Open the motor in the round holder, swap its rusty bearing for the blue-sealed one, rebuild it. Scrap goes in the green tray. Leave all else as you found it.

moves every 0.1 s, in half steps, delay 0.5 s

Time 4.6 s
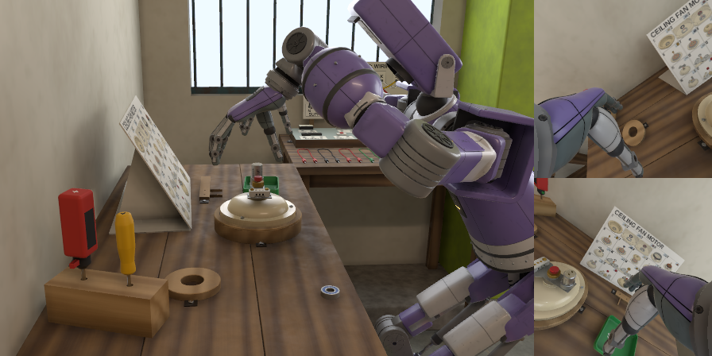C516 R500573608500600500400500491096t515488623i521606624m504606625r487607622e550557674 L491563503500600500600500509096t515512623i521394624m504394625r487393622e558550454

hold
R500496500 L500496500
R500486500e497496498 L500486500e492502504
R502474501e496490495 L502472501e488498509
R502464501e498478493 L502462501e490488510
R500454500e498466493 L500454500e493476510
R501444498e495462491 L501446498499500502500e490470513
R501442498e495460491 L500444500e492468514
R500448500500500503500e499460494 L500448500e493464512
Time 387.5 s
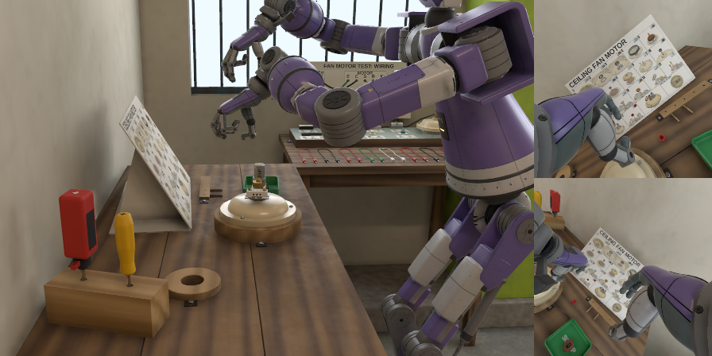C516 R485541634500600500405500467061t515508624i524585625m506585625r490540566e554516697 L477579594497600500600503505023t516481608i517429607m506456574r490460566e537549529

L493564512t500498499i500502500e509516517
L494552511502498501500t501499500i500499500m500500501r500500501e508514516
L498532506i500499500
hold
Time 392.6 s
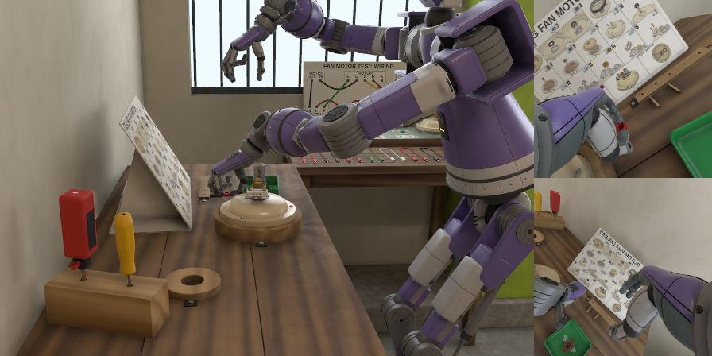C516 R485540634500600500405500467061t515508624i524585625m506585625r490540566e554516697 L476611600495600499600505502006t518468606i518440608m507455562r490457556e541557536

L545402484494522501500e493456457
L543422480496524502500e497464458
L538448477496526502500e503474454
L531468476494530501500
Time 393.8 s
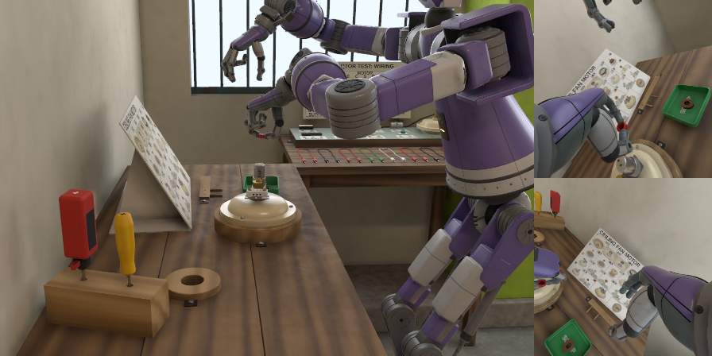C516 R485540634500600500405500467061t515508624i524585625m506585625r490540566e554516697 L497574588487599495585509449006t518468606i518440608m507455562r490457556e541540505

L526500472495536504500e527480455
L525500471495536504500
L525504471495536504500
L521504473495536504500
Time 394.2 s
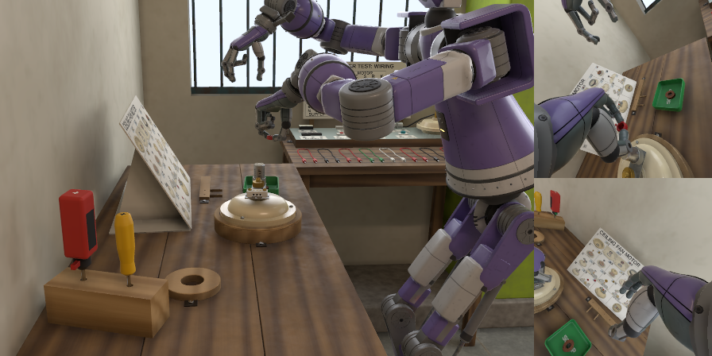C516 R485541634500600500405500467061t515508624i524585625m506585625r490540566e554516697 L503574583482598495569509428006t518468606i518440608m507455562r490457556e546538495

L518508473493536502500
L512512471493536502500
L505516471495536504500
L496524469495536504500
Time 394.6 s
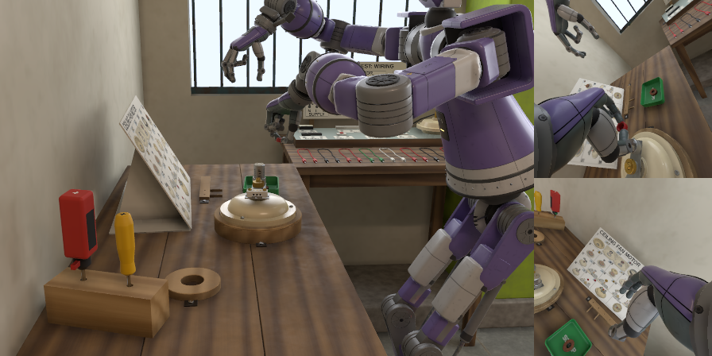C516 R485541634500600500405500467061t515508624i524585625m506585625r490540566e554516697 L508574577477597496548507412006t518468606i518440608m507455562r490457556e552535486

L489532469495534504500
L482536468495534504500
L481532473495532504500
L488520483498520503500
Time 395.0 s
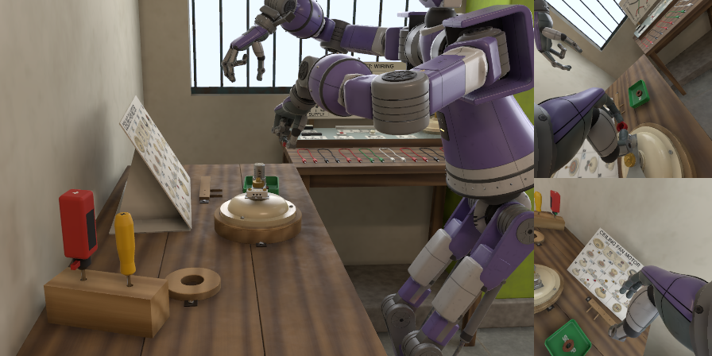C516 R485540634500600500405500467061t515508624i524585625m506585625r490540566e554516697 L511577571474597498523504403006t518468606i518440608m507455562r490457556e557533481

L496508495499508502500
hold
hold
hold
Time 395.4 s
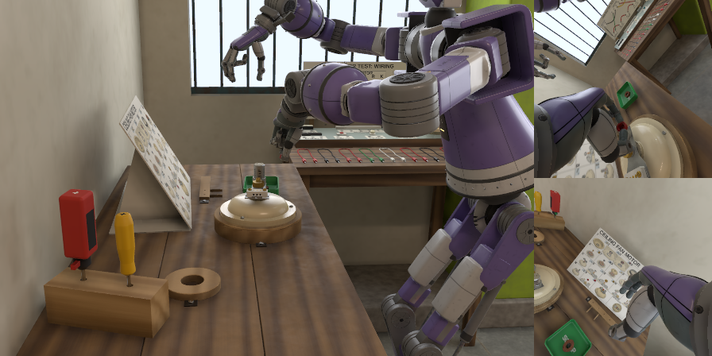C516 R485541634500600500405500467061t515508624i524585625m506585625r490540566e554516697 L507583565472596501498501400006t518468606i518440608m507455562r490457556e559534479

L498532499e500506503
L497562498e501518506
L495578496
L494572498
L491558498499500502500
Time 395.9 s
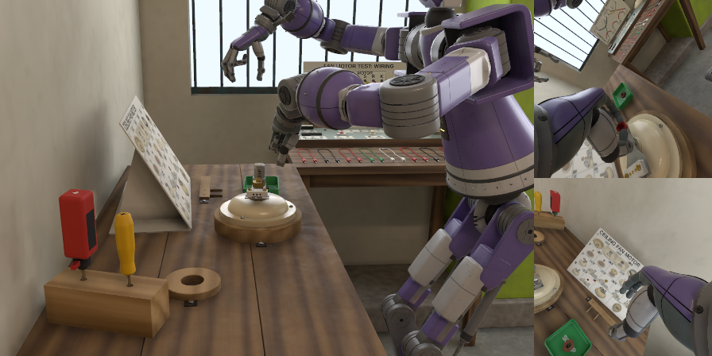C516 R485540634500600500405500467061t515508624i524585625m506585625r490540566e554516697 L507584564471596502495500400006t518468606i518440608m507455562r490457556e559534479

L492544501
L494530501
L498520499
L500510500
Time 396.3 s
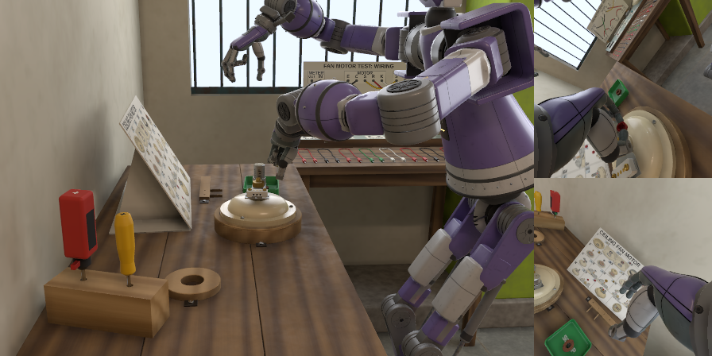C516 R485541634500600500405500467061t515508624i524585625m506585625r490540566e554516697 L506596564471596502495500400006t518468606i518440608m507455562r490457556e559539481

L500504500
hold
hold
L500502500
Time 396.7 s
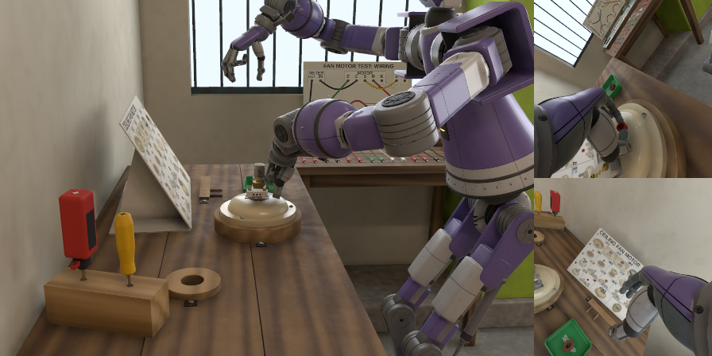C516 R485540634500600500405500467061t515508624i524585625m506585625r490540566e554516697 L505605564471596501495500400006t518468606i518440608m507455562r490457556e559543483

hold
Lt499496498i502508496
L500502500
hold
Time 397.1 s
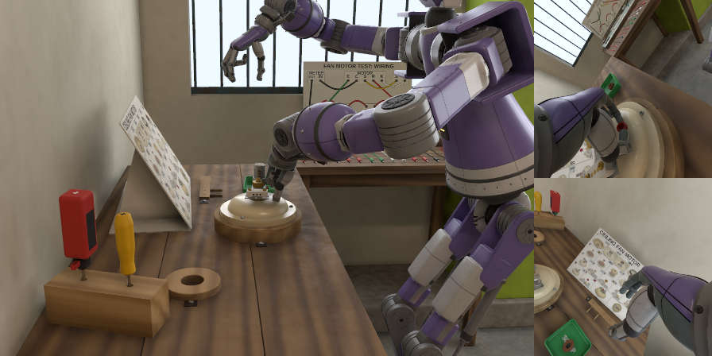C516 R485540634500600500405500467061t515508624i524585625m506585625r490540566e554516697 L505606564471596501495500400006t518468606i518440608m507455562r490457556e559543483

hold
Lt499497498i500506497
Lt500499499i500502499
Lt500501500i500499500
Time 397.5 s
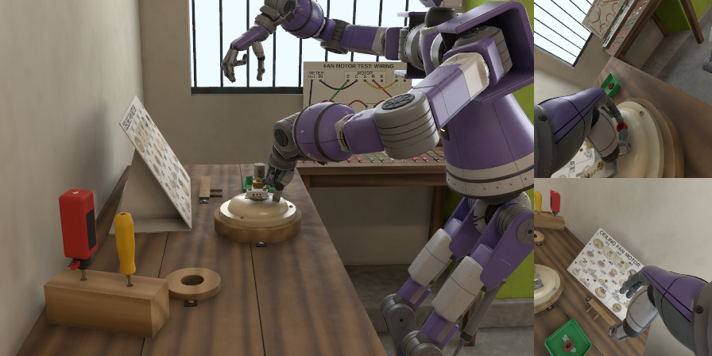C516 R485541634500600500405500467061t515508624i524585625m506585625r490540566e554516697 L505606564471596501495500400006t517468606i519440608m507455562r490457556e559543483

Lt500502500
Lt500503500i500498500
Lt500503500i500497500
Lt500506501i499492500m500501502r500501502
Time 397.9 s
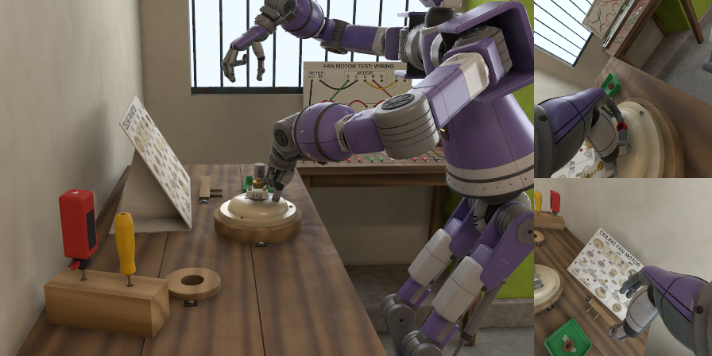C516 R485541634500600500405500467061t515508624i524585625m506585625r490540566e554516697 L505606564471596501495500400006t517468606i518439608m507455562r490457556e559543483

Lt500506500i499490500m500501506r500501505
Lt500504500i498490500m500500507r500501506
Li498493500m500499507r500501505
Lm500500506r500501505
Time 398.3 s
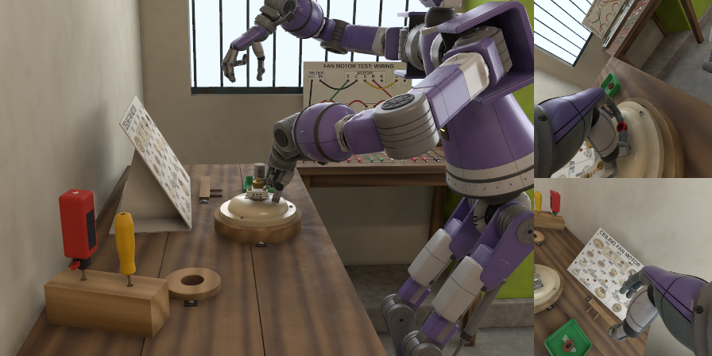C516 R485541634500600500405500467061t515508624i524585625m506585625r490540566e554516697 L505606564471596501495500400011t517472606i519437607m507455562r490457556e559543483

Li499500500m500501505r500501504
L502498501i500503500
L504488501i501504500r500500502
L507478498
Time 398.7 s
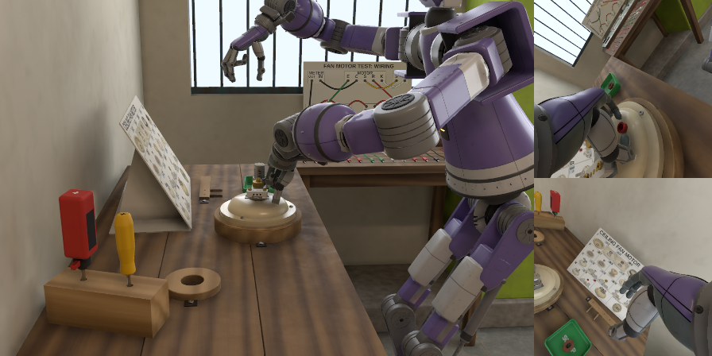C516 R485541634500600500405500467061t515508624i524585625m506585625r490540566e554516697 L505606564471596501495500400020t517476607i517427607m507456569r490459561e559543483

L512470497500500503500
L520468497501500508500i500501500
L533464500501500518500
L544458499500500526500
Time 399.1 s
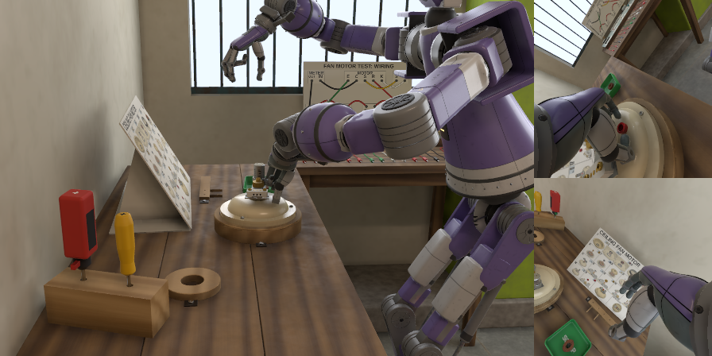C516 R485541634500600500405500467061t515508624i524585625m506585625r490540566e554516697 L505605564471596501495500400019t517477607i517428607m507457574r490460565e559543483

L545460497502500527500
L537466498503500522500
L523480500
L507492500499500504500
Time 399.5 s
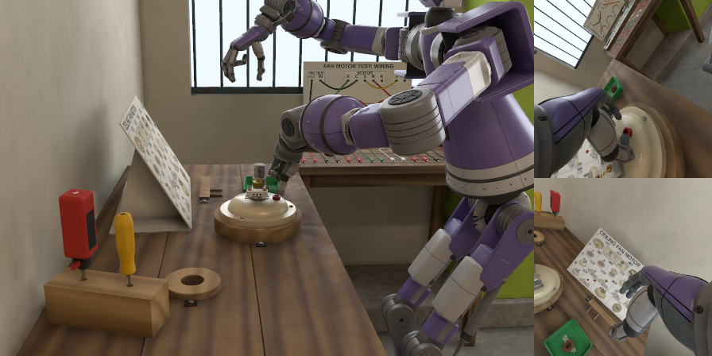C516 R485541634500600500405500467061t515508624i524585625m506585625r490540566e554516697 L510597564462592501495499400018t517476607i517430607m507457574r490459566e563540479

hold
L500500500500500500500
hold
hold
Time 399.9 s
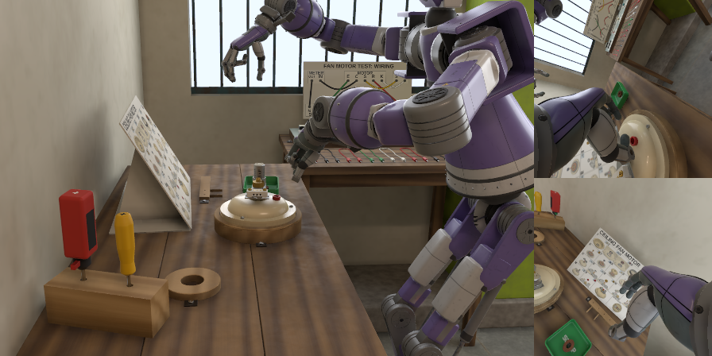C516 R485540634500600500405500467061t515508624i524585625m506585625r490540566e554516697 L516591563450587503495500400018t517476607i517430607m507457574r490459566e570539473

hold
Lt500500501i499499502
Lt501505509i498492511
Lt502518516i498478517
Lt499530516i499471514
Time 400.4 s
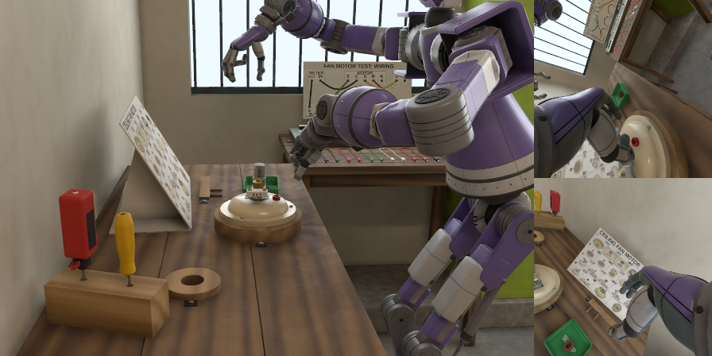C516 R485541634500600500405500467061t515508624i524585625m506585625r490540566e554516697 L516591563450587502495500400018t517476607i517430608m507457574r490459566e570539473

Lt500529508i501477506
Lt498519500i501486499
Lt498508498
hold
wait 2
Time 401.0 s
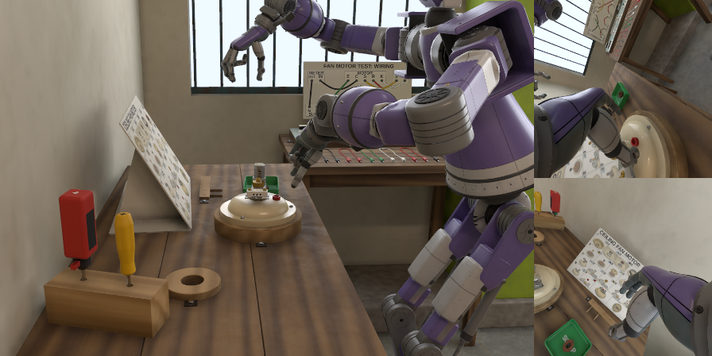C516 R485540634500600500405500467061t515508624i524585625m506585625r490540566e554516697 L516591563450587502495500400061t517504625i515400625m507457574r490459566e570539473

hold
L501506498502500514500t500494502i500506502
L503510500501500528500t500488502i500514502
L503512500502500537500t500484501i500517501
L504512501502500537500i500513500
L503512500503500535500t500492499i500510500
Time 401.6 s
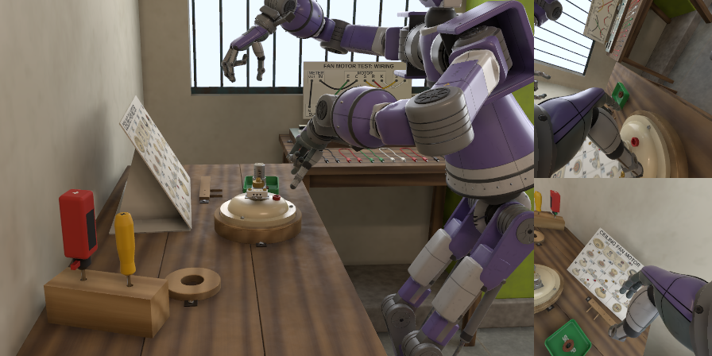C516 R485541634500600500405500467061t515508624i524585625m506585625r490540566e554516697 L516591563450587502495500400072t515512623i515395624m507457574r490459566e570539473

L503512500502500537500t500491500i500512500
L502512501502500537500t500487500i500512500
L502514501502500537500t500488500i500506500
L500514500502500537500t500491500i500505500
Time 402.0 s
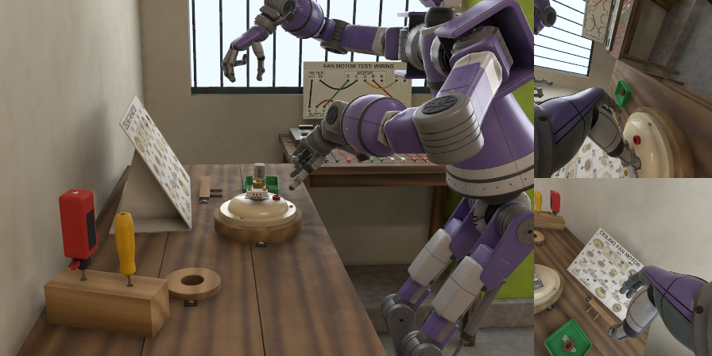C516 R485540634500600500405500467061t515508624i524585625m506585625r490540566e554516697 L516593563432573503495500400048t515497625i516412625m507457574r490459566e577545472

L500512500501500538500t500499500i500505500r500500499
L500512500501500538500i500502500r500501500
L502512501503500538500t500501500i500501500
L500512500502500537500t500494499i500504499m500500499r500500499
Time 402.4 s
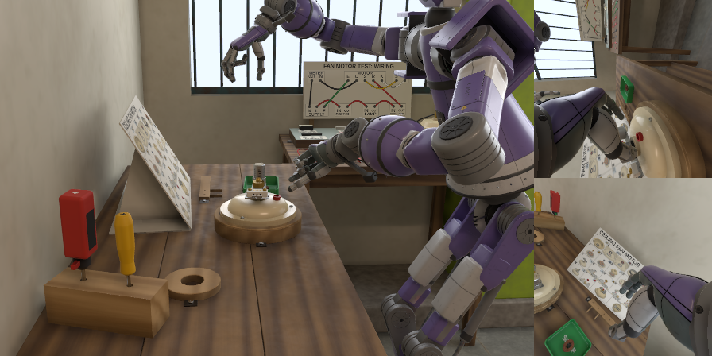C516 R485540634500600500405500467061t515508624i524585625m506585625r490540566e554516697 L516594564417556504495500400032t515486625i516424625m507457574r490459566e586554472

L501514498502500534500t500498500i500499500m499500500r500499500
L501512498499500522500t500498500
Lm500500501r500500501
Li499499500
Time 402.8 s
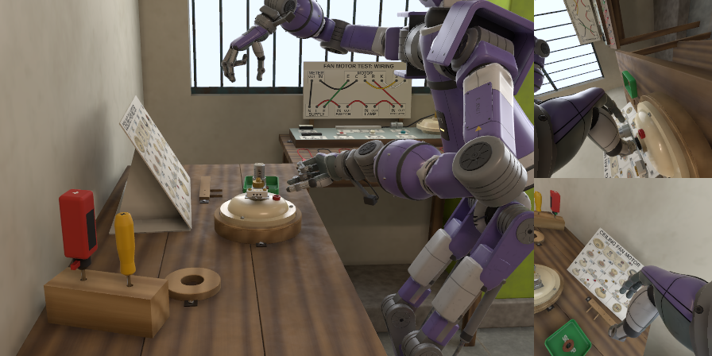C516 R485541634500600500405500467061t515508624i524585625m506585625r490540566e554516697 L515596564406533505495500400026t515483625i516428625m507457574r490460566e599565476

hold
hold
hold
hold
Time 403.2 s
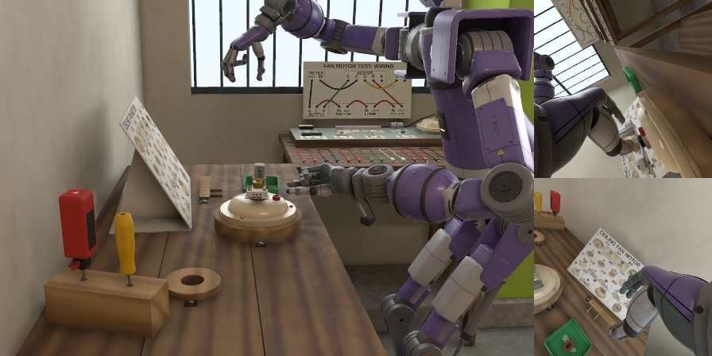C516 R485540634500600500405500467061t515508624i524585625m506585625r490540566e554516697 L515598564401514506494500400024t515480624i516427625m506457574r490459566e611575484

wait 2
L486508502
L472516501
L466520502
L470520502
L480518503
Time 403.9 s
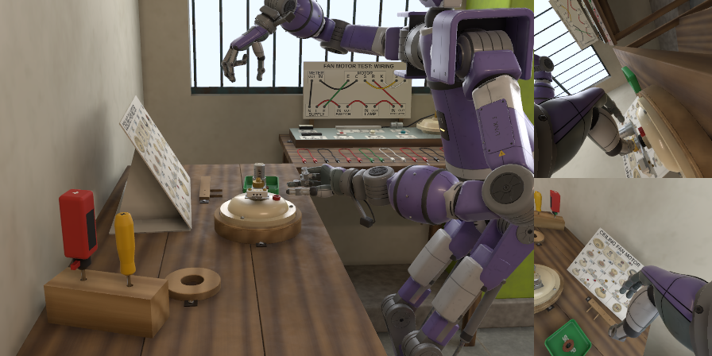C516 R485541634500600500405500467061t515508624i524585625m506585625r490540566e554516697 L515598564401514505495500400024t515480624i515426625m506457574r490460566e611575484

L487512500
hold
L498502499
hold
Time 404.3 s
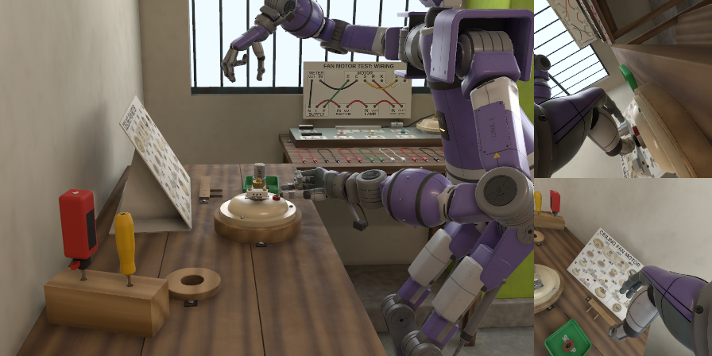C516 R485541634500600500405500467061t515508624i524585625m506585625r490540566e554516697 L510601564401514505495500400024t515480624i515426625m506457574r490460566e608578487

hold
hold
Lt500495500i500505500
hold
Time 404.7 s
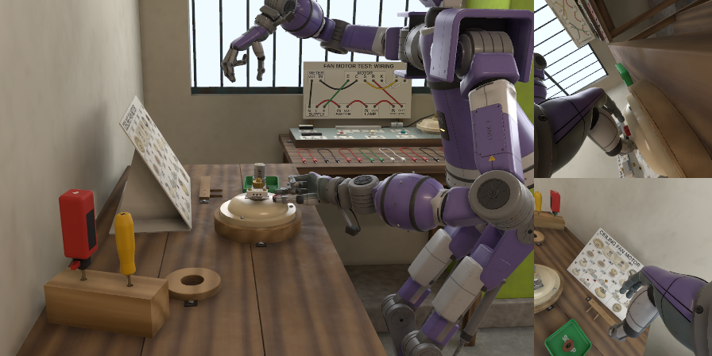C516 R485541634500600500405500467061t515508624i524585625m506585625r490540566e554516697 L508603564401514505495500400024t515480624i515426625m506457574r490460566e607579489

Lt500495500i500505500
Lt500496500i500505500
Lt500496500i500505500
Lt499496500i500505500
Lt500496500i501505500
Lt500496500i501505500
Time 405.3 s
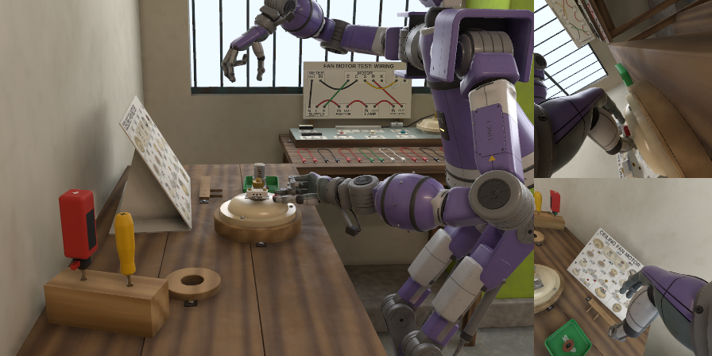C516 R485541634500600500405500467061t515508624i524585625m506585625r490540566e554516697 L508603564401514505495500400016t515475624i515431625m507457574r490460566e607579488

Lt500496500i500505500
Lt500495500i500505500
Lt500497499i500504499
Lt501493497i502508497m500500498r500500498
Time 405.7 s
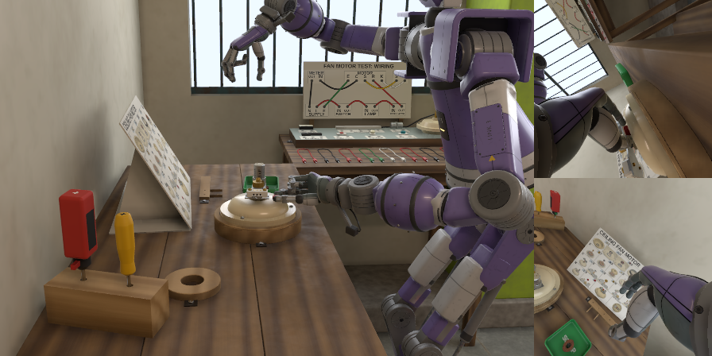C516 R485541634500600500405500467061t515508624i524585625m506585625r490540566e554516697 L508603564401514505495500400010t515471624i515436626m507457574r490460566e607579488

Lt501489496i502512495m500500497r500500497
Li502511496
Lt501488497m500500497r500500497
Lm500500497r500500497
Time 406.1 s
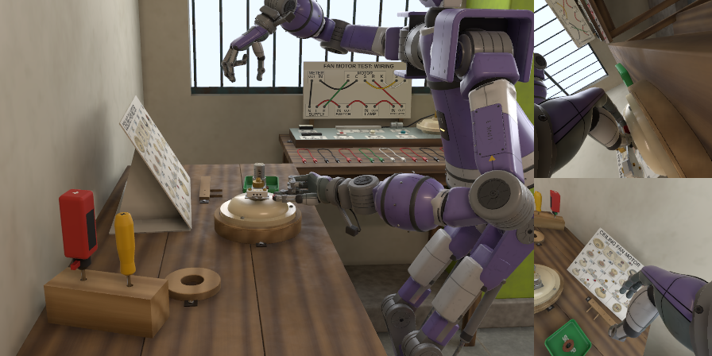C516 R485541634500600500405500467061t515508624i524585625m506585625r490540566e554516697 L508603564401514505495500400006t515469625i515439626m507457574r490460566e607579488

Lm500500497
Lm500500497r500500497
hold
Lm500500497r500499497
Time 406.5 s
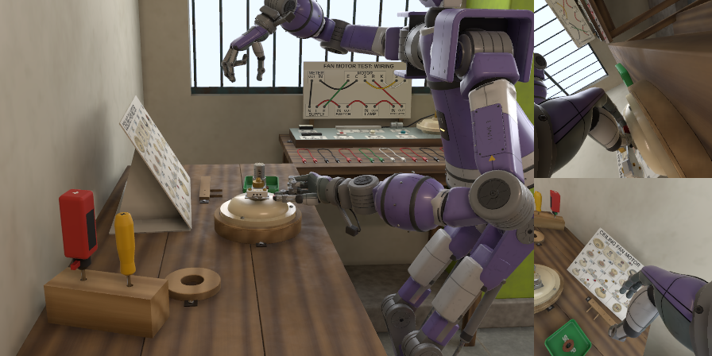C516 R485541634500600500405500467061t515508624i524585625m506585625r490540566e554516697 L508603564401514505495500400005t515468624i516440625m507456571r490460563e607579488

hold
Lm500500497r500499498
hold
L500496500m500499498r500499498
L502494501
L503492500
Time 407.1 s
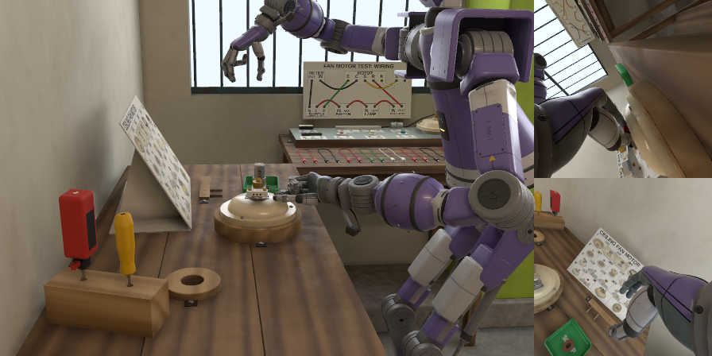C516 R485541634500600500405500467061t515508624i524585625m506585625r490540566e554516697 L508603564401514505495500400005t515468624i516440625m507456566r490459558e607579488

L506490499
L511484499
L517480501
L516482499
L510490500
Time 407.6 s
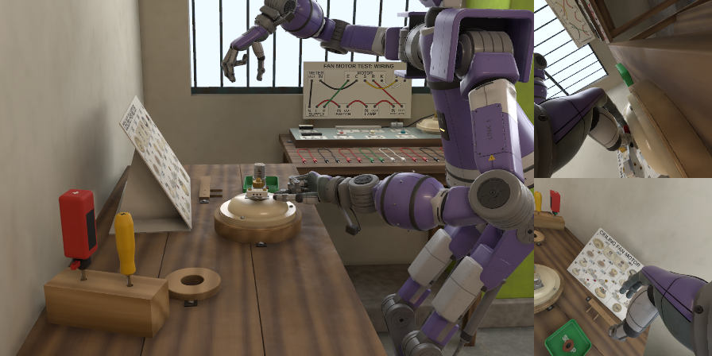C516 R485541634500600500405500467061t515508624i524585625m506585625r490540566e554516697 L508602564401514505495500400005t515468624i516440625m507455564r490458556e607578488

hold
hold
hold
hold
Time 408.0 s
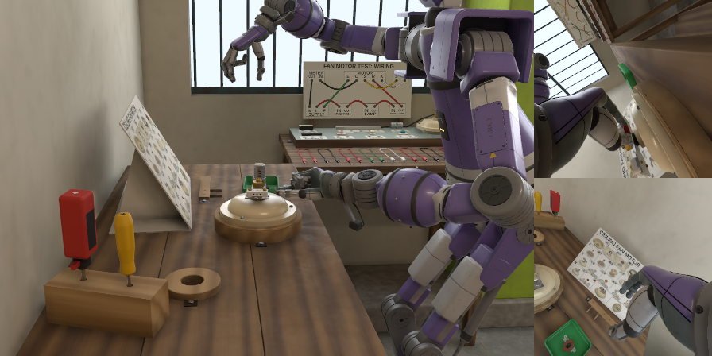C516 R485540634500600500405500467061t515508624i524585625m506585625r490540566e554516697 L511598564401514505495500400005t515468624i516440625m507455564r490458556e607575485

L503488492501494488500e466466469
L508478483502486474500
L511474476501482466500
L514478475501484466500
L511478476501484466500
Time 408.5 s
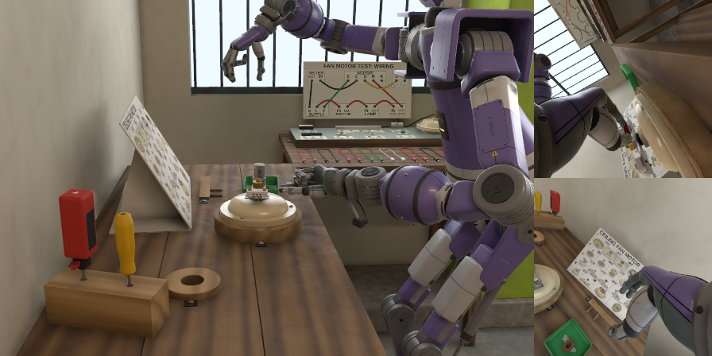C516 R485541634500600500405500467061t515508624i524585625m506585625r490540566e554516697 L511598564401514505495500400005t515468624i516440625m507455564r490458556e608575484

L508482476503484467500
L504484475506482466500
L501488476510482470500
L498490473512480471500
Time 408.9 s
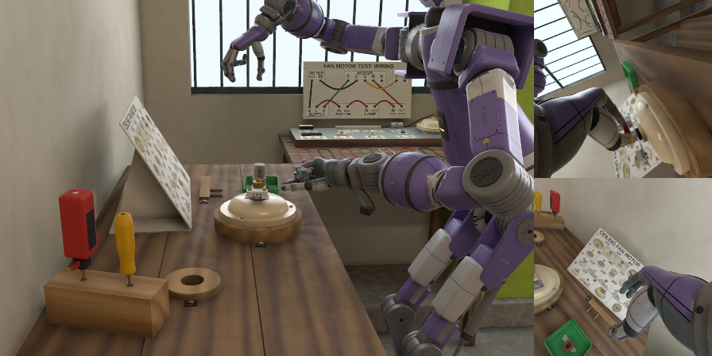C516 R485541634500600500405500467061t515508624i524585625m506585625r490540566e554516697 L514594559406534495506501400005t515468624i516440625m507455564r490458556e597563475

L496492472512480471500
L495492471512480471500
L495494471512480471500
L495494471513480470500
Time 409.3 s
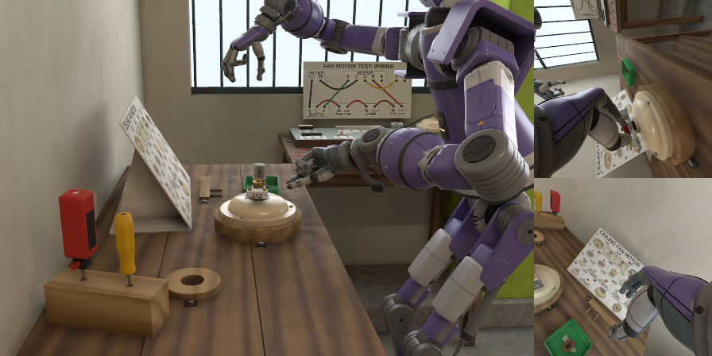C516 R485541634500600500405500467061t515508624i524585625m506585625r490540566e554516697 L515592554418555486518503402005t515468624i516440625m507455564r490458556e592556471

L494494472512480471500
L492494471512480471500
L492496471512480471500
L492498471510478470500
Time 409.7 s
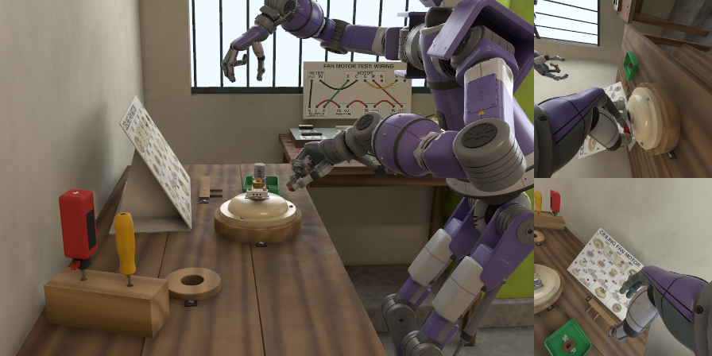C516 R485541634500600500405500467061t515508624i524585625m506585625r490540566e554516697 L515591548433572481533506406005t515468624i516440625m507455564r490458556e591551469

L492500471510480470500
L491500473513480470500
L489502471514480473500t502489497m500500499r499499500
L489506471518480476500
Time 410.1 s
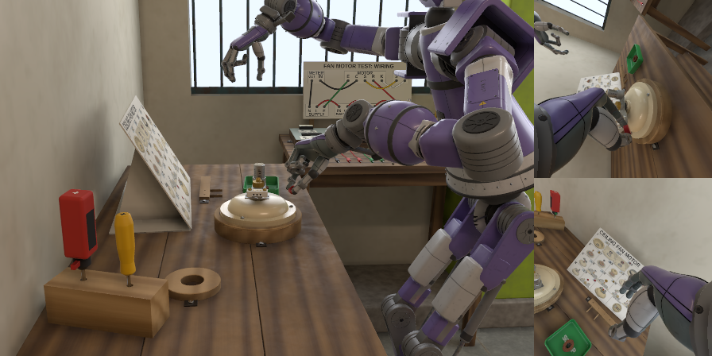C516 R485541634500600500405500467061t515508624i524585625m506585625r490540566e554516697 L514590542453586480548505412005t515468624i516440625m507455564r490458556e589546468

L488508470523482480500
L488510470526482482500
L486512472528482484500
L486516472529482485500
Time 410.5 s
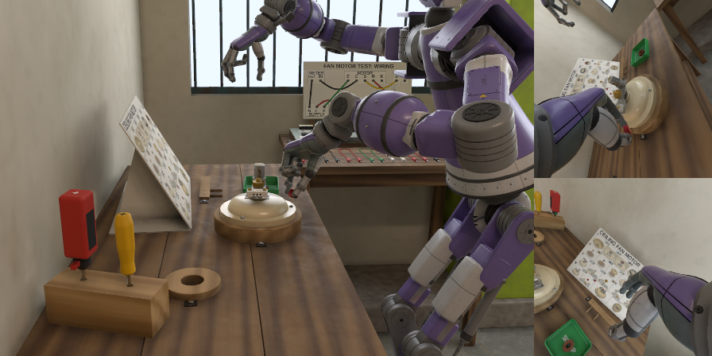C516 R485541634500600500405500467061t515508624i524585625m506585625r490540566e554516697 L514591536475595483561501420005t515468624i516440625m507455564r490457556e587543467

L485518471528482486500
L485518471528480486500
L484518472528482486500
L484522472529482485500
